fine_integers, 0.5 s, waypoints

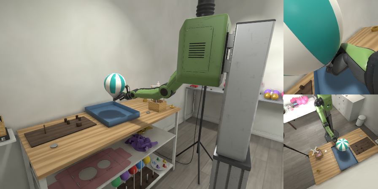R 762 -232 168, 74 49 -45, 55 -84 0, 17, tips 15 28 124, 23 60 126, 7 60 125, -10 43 56. Base. Camera -93 656 521, 53 -81 -25, -83 -55 1
76218,-23207,16771,-23437,-6992,-14390,1675,1543,2849,12430,2275,6040,12622,662,6009,12523,-1019,4293,5601,0,0,0

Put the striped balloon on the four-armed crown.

76209,-23265,26839,-23431,-6995,-14394,218,1743,5749,11330,2024,4190,11909,594,4941,12063,-1018,4301,5604,-19,0,-4
